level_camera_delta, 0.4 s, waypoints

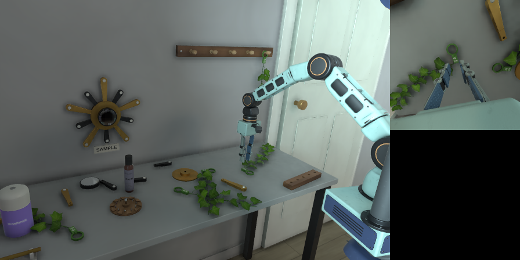R 270 562 1283, 0 100 0, -81 0 -58, 29. Base. Camera 635, 2 32 95, 100 -5 0

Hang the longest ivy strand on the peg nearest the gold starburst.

R503546491500495500500 B500500500
